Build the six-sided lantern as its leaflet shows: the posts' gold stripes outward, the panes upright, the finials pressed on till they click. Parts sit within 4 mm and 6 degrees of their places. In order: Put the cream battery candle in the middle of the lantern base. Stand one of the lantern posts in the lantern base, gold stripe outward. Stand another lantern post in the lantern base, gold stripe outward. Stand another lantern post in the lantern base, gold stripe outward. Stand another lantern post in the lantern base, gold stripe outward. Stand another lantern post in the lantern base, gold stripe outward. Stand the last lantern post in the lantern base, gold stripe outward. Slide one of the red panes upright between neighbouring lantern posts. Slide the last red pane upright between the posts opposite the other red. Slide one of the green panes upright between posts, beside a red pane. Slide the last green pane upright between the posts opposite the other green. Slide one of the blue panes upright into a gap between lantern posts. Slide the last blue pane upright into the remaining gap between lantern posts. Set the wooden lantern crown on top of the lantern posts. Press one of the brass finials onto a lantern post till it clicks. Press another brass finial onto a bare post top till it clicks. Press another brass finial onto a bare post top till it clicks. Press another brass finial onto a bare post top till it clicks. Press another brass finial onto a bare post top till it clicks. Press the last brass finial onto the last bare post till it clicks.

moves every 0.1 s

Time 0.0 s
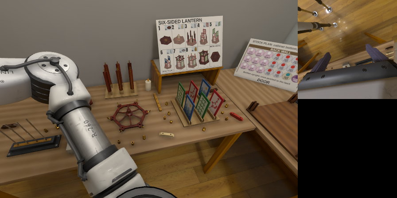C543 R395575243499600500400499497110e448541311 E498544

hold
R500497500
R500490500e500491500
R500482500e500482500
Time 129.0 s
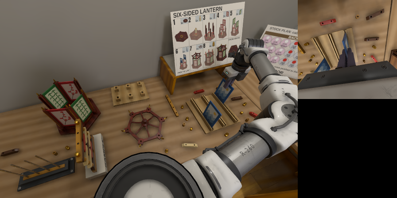C552 R605633375500600500595500531003e580572288 E500552

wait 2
R500494500
R500484500
R500472500
R500465500
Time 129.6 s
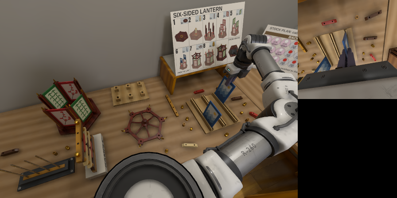C552 R605627375500600500595500531003e580569288 E500552

R496458500
R489449500500499500500
R477445499500498500500
R463449497
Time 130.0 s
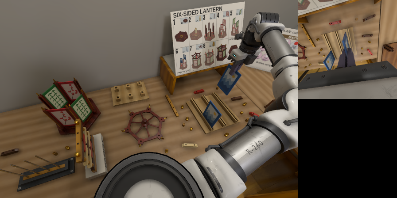C552 R600607375500600501595499532003e580559287 E500552

R452459496500498500500
R443470496500497501500e500487494
R437480496500497501500
R435487496499497501500
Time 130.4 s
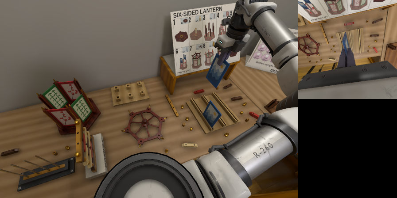C552 R577593373501600501593499536003e580552284 E500552

R434491496499497501500
R433492496500497501500
R433491495500496500500
R433491495500496500500
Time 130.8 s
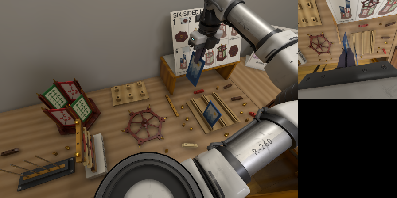C552 R550589371501600501591499540003e577548287 E500552

R432491496500497501500
R433492496500497501500
R434492495500497501500
R434491495500497500500
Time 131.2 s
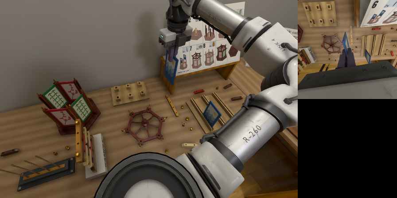C552 R522586370500600501590499545003e570544296 E500552

R434490496500497500500
R434491496499496501500
R434491496500497501500
R434491495500497500500
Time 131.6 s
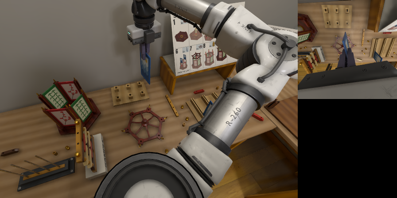C552 R494582368500600500587500549003e558539308 E500552

R434491495500497500500
R434492495500497500500
R434492495500496500500
R434491496500496501500
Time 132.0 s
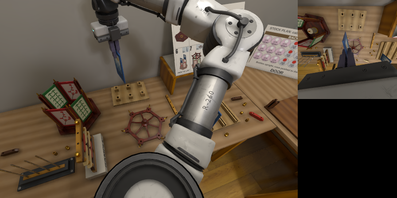C552 R466578367501600500585499553003e540535319 E500552

R434491496500497501500
R434491495501497500500
R436494495501497500500
R438497496501497500500
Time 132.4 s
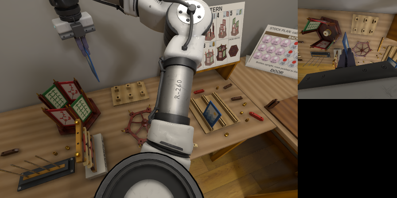C552 R438575365501600500582499557003e518533327 E500552

R445503496500497501500
R455510497
R470515498500499500500
R485516499501499500500
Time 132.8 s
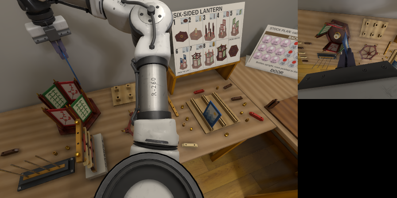C552 R419578364501600500581500559003e500535330 E500552

R495512500
R500506500
hold
hold
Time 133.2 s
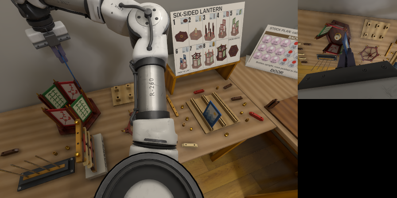C552 R417581364500600501580499560003e500537330 E500552

hold
R501505500499500500500
R500510500
R500514500
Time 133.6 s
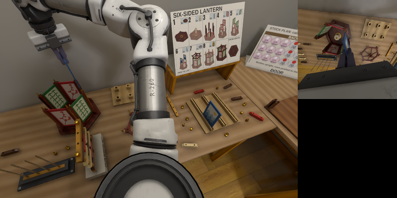C552 R417584364500600500580500560003e500538331 E500552

R500513500
R501511500
R500509500
hold
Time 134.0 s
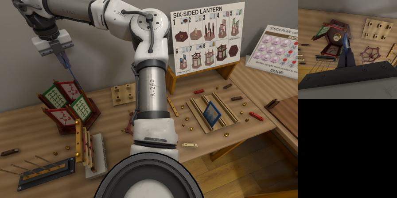C552 R418589364500600500580500560003e501540332 E500552

R500502500
hold
hold
R500509500
R500519500
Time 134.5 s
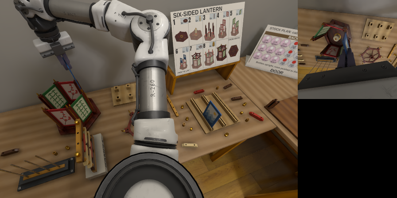C552 R418591364500600500580500560003e501540332 E500552

R500529500
R500533500
R500535500
R500535500
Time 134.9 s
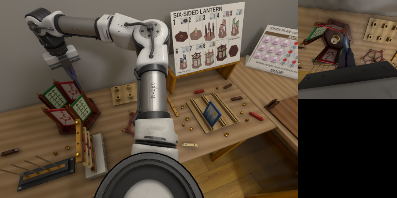C552 R418605364500600500580500560003e502546334 E500552

R500536500
R501535500
R500533500
R500530500
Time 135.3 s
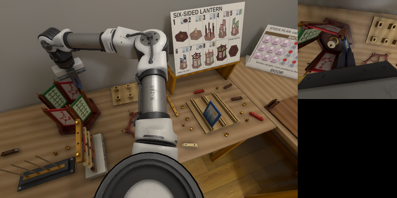C552 R418620364500600500580500560003e503553336 E500552

R500523500
R500516500
R500508500
hold
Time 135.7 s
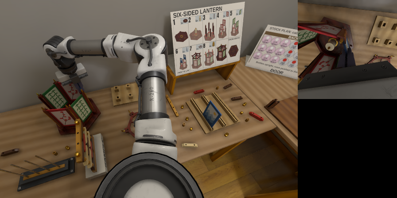C552 R418625364500600500580500560003e503557336 E500552

hold
R500502500500500500527
hold
hold
hold
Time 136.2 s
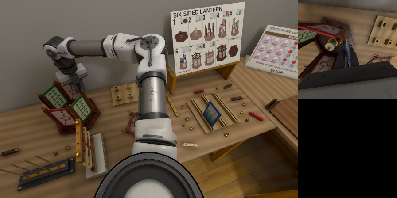C552 R418626364500600500580500560023e503557336 E500552

hold
hold
R500497500
R500488500
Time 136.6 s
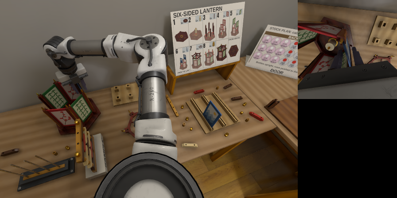C552 R418625364500600500580500560030e503556336 E500552

R502476500
R509461499500501500500e510483496
R520453497e520480494
R539463495500502500500
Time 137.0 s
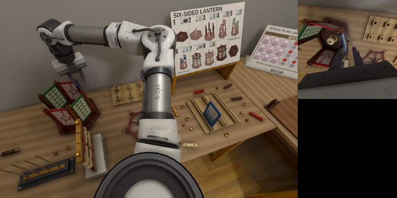C552 R424609363500600501581500559030e507550335 E500552

R555480492499503500500
R563494490499504500500
R565500490499504500500
R566503490500504499500
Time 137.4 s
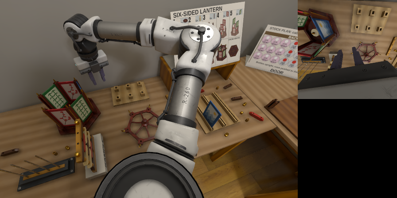C552 R450606359500600500584500554030e531545328 E500552

R566503490500504499500
R566503489499504500500
R566503489499503500500
R566503490499503500500
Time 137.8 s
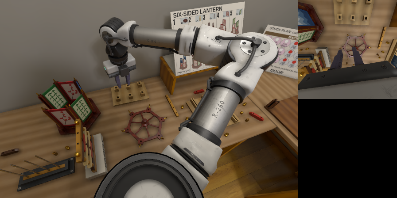C552 R477607354500600501587500550030e554545314 E500552

R566503490499504499500
R566503490500504499500
R566502490500504500500e539508453
R566502490500504500500
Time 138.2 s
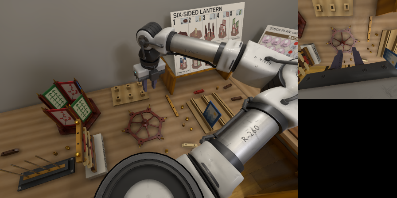C552 R505608350500600501589500545030e572547294 E500552

R565503490499504500500
R565503489499503499500
R565503490500503499500
R565502490500504499500
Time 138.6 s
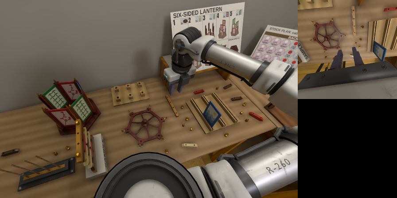C552 R532610345500600500592500540030e583550274 E500552

R565502490500504500500
R566503490500504500500
R565504490500504499500
R563505490500503499500
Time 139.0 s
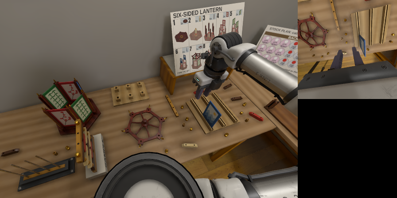C552 R560611340500600500594499535030e587554256 E500552

R558508491500503499500
R546515493500503500500
R531521495
R516522498
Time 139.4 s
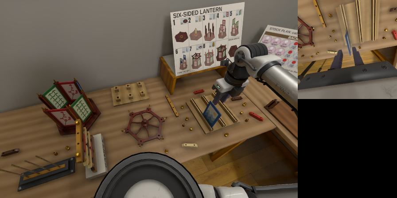C552 R577618337500600500595500532030e589558248 E500552

R506517499e502512498
R501509500
R500503500
hold
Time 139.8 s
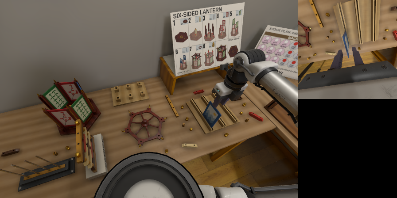C552 R578622337500600500595500532030e589562248 E500552

hold
R500508500
R500517500500501499500
R500523500
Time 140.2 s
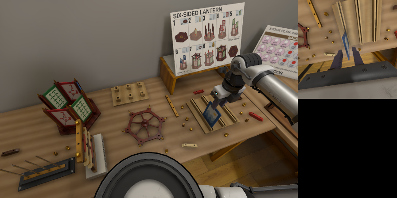C552 R578626337501600500595499531030e590563248 E500552

R500524500
R500521500
R500515500
R500507500
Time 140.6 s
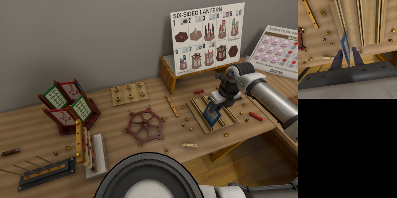C552 R578634337501600500595499531030e590567248 E500552

hold
hold
hold
R500500500500500500470
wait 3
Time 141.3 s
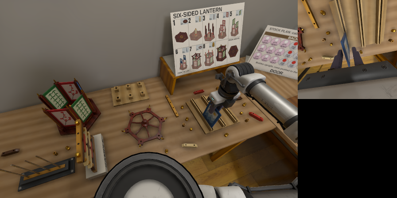C552 R578634337501600500595499531022e590567248 E500552

hold
hold
hold
hold
R500494500
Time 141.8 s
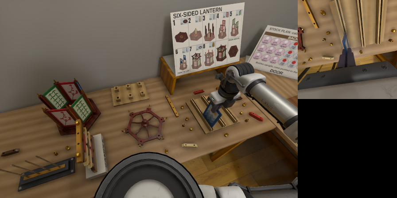C552 R578634337501600500595499531003e590567248 E500552

R500484500
R501473500
R501466500
R499457500
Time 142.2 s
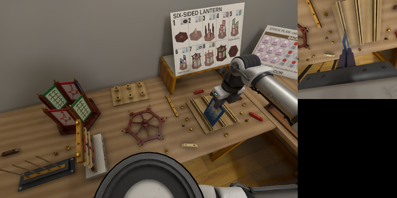C552 R578624337501600500595499531003e589562248 E500552

R497447501
R490441500
R479440500500499501500
R466447500500498501500
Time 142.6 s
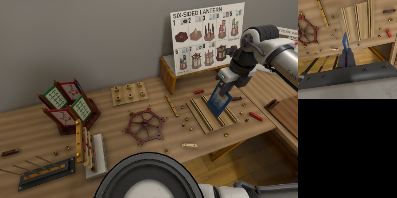C552 R573601337501600501595499532003e587550248 E500552

R454457501500497500500
R444469501499497500500
R438480500499497500500
R435488500500497501500
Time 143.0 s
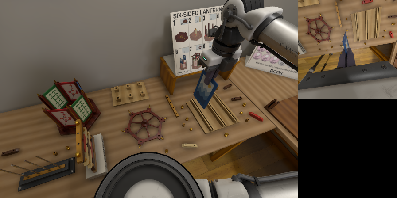C552 R551586338501600500593499536003e584540255 E500552

R434492500500497501500
R433494500500497501500e492498536
R433495500500497501500e490503543
R434496500500497501500e485497544
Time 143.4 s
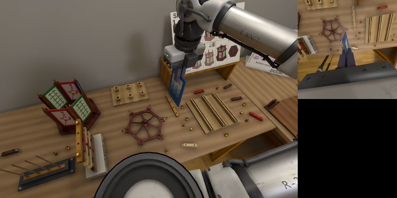C552 R523583338501600501592499540003e580537269 E500552

R434495500499497500500e482499549
R433494500500497500500e476499552
R434495500500497501500e471500552
R434495500500497501500e466500552
